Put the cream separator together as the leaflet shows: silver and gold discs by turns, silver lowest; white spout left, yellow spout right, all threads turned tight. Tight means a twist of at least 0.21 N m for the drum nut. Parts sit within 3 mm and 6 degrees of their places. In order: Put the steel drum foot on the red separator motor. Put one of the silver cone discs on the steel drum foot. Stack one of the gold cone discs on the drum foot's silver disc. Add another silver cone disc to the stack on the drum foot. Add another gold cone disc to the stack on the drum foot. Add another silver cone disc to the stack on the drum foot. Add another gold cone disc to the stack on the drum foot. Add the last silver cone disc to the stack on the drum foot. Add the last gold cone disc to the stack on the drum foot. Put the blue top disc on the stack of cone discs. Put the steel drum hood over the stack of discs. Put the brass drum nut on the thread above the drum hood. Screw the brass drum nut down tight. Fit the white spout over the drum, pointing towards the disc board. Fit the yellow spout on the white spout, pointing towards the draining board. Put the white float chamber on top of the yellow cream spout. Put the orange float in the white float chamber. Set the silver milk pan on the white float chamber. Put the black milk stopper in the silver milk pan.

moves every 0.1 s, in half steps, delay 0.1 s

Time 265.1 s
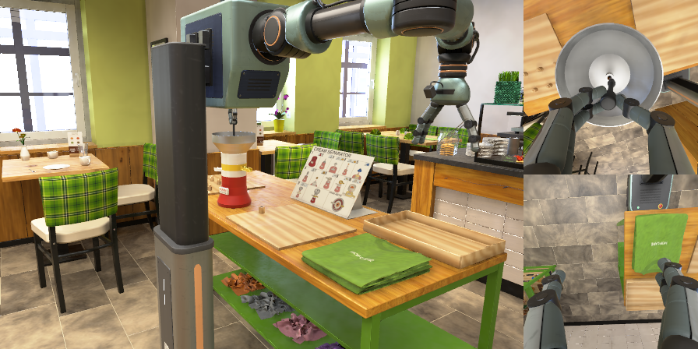C512 R609529487500600500447500585126t500425646i512574647m488574647e565465421 L466539726501600499519499402010t500513644i512486646m488486645e426492657

L499504496i500522490
hold
hold
hold
hold
hold
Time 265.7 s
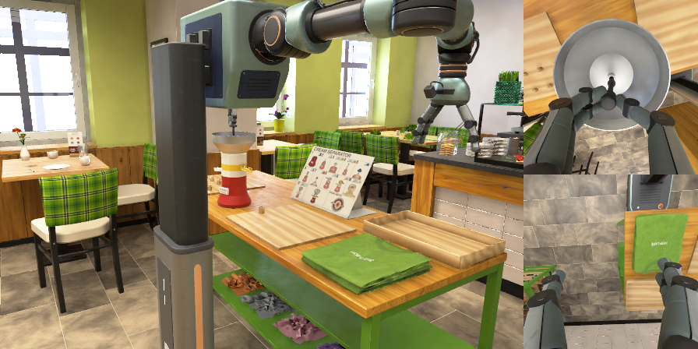C512 R609529486500600500447500585126t500425646i512574647m488574647e565465421 L466541726500600500519500402010t500513644i512486646m488486645e426493657

L499498494
hold
hold
hold
L498498499
L495498497508498500500
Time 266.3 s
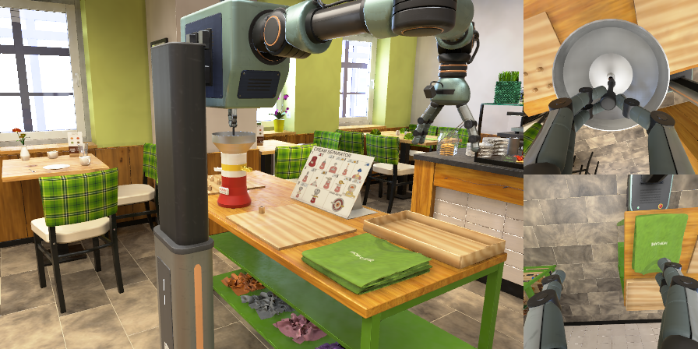C512 R609529486500600500447500585126t500425646i512574647m488574647e565465421 L466541726500600501519501402010t500513644i512486646m488486645e426492657

L500500490515500501500
L501502485
L500502490
L499504496
L500506498
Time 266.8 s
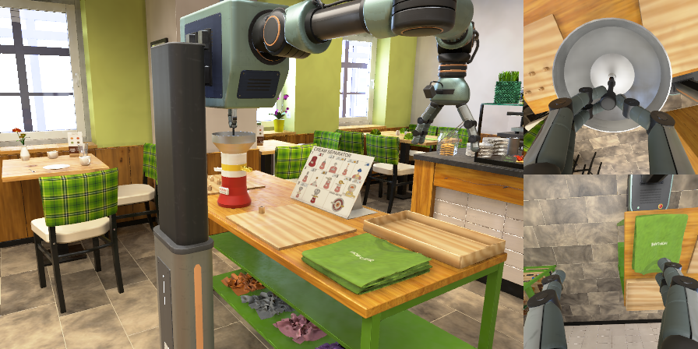C512 R609529486500600500447500585126t500425646i512574647m488574647e565465421 L466542724500600507519507402010t500513644i512486646m488486645e419487656

L500506498
L500506498
L497508497
L497508497
L497508497
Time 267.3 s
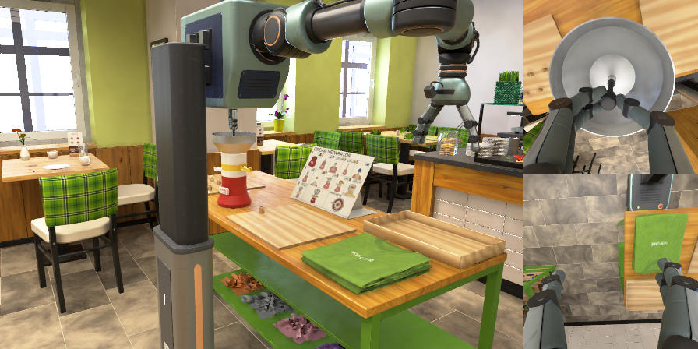C512 R609529486500600500447500585126t500425646i512574647m488574647e565465421 L466544724500600506519506402010t500513644i512486646m488486645e420488656

L499510496
L497510497
L497510497
L497510497
hold
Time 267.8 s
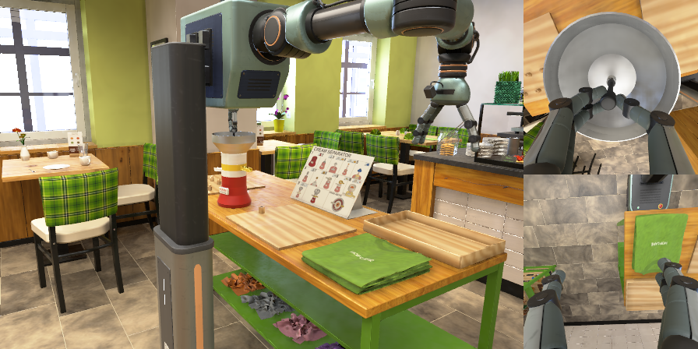C512 R609529486500600500447500585126t500425646i512574647m488574647e565465421 L466547724500600507519506402010t500513644i512486646m488486645e420490656

hold
hold
L500498498500498500500t500485493i500514494m500512495
Lt500497499i500503499m500502499
L497496497t500501500i500499500m500499500
L497490497t500502500i500498500m500498500
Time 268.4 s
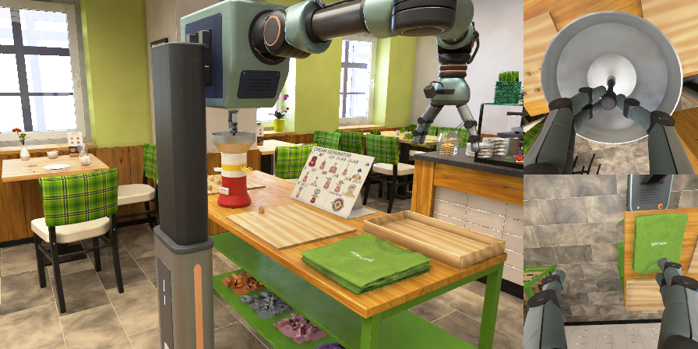C512 R609529486500600500447500585126t500425646i512574647m488574647e565465421 L466548724500600506520506402012t500515644i512485646m488485646e420490655

L498482499500502500500t500503500i500497500m500497500
L501472496t500506500i500493500m500494500
L510462481t500510500i500490500m500490500
L524460464t500508501i500492500m500492501
L542472443
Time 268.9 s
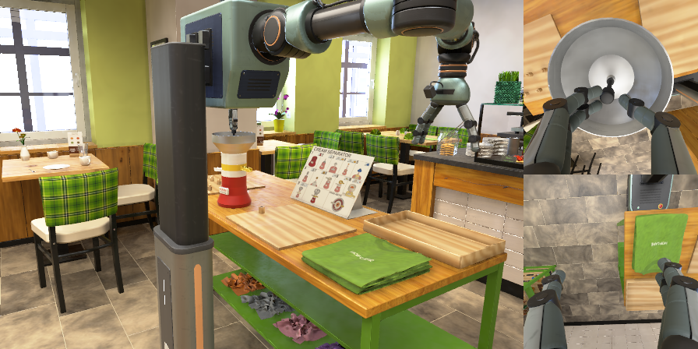C512 R609529487500600500447500585126t500425646i512574647m488574647e565465421 L469541721500600507519507402032t500525645i512475646m488476646e418484656

L558488425
L566496415
L566498413
L564500415
L563500419
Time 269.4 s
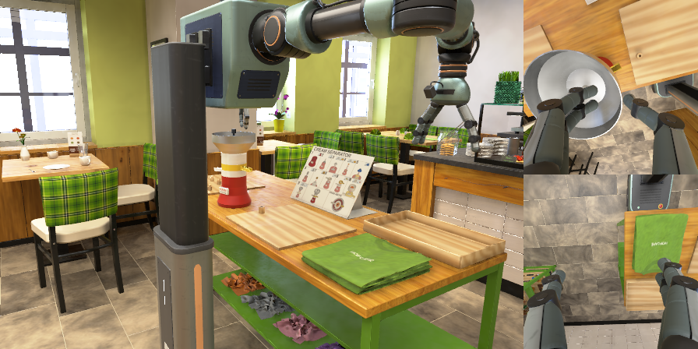C512 R609529486500600500447500585126t500425646i512574647m488574647e565465421 L484539703499600507519507402035t500526645i512474646m488474647e418486656

L560498424t500501500
L550498435
L536498453
L520498471
L507498484
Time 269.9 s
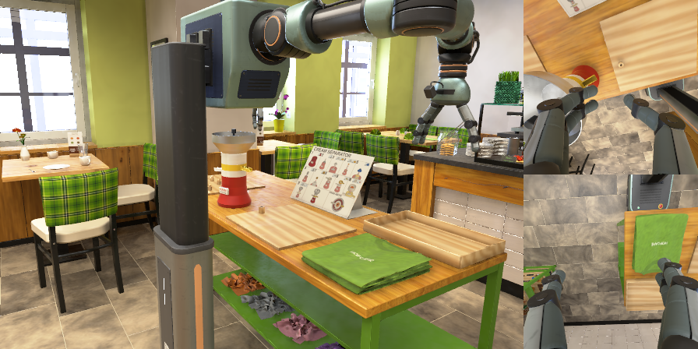C512 R609530486499600500447500585126t500425646i512574647m488574647e565465421 L498539686500600507519506402036t500527645i512474646m488474647e427504653

hold
hold
hold
hold
hold
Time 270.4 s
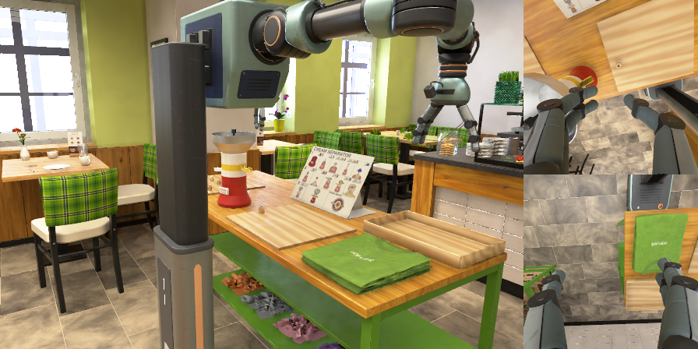C512 R609529486500600500447500585126t500425646i512574647m488574647e565465421 L498539686500600506519506402036t500527645i512474646m488474647e428504653

L498500499
hold
hold
hold
hold
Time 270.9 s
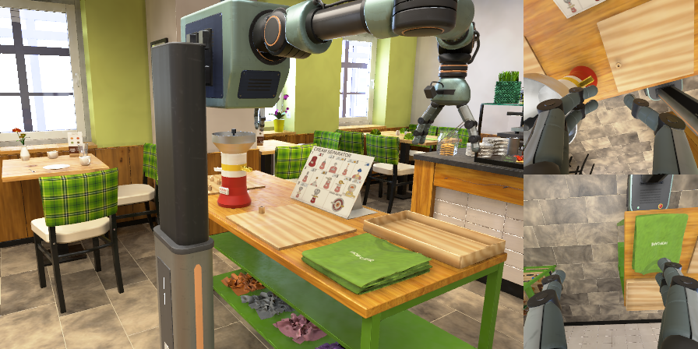C512 R609529486500600500447500585126t500425646i512574647m488574647e565465421 L498539686500600506519506402036t500527645i512474646m488474647e428504653

hold
hold
hold
hold
hold
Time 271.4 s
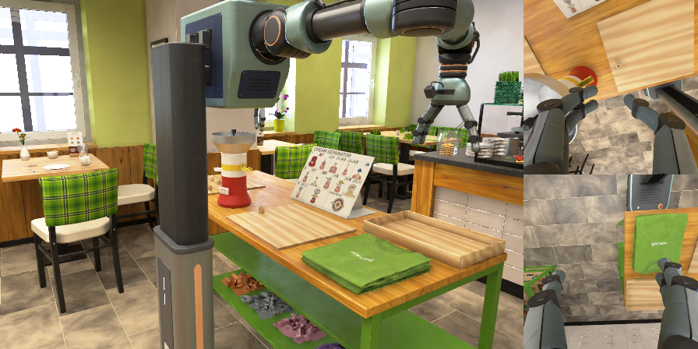C512 R609529486500600500447500585126t500425646i512574647m488574647e565465421 L498540686500600506519506402036t500527645i512474646m488474647e428504653

done
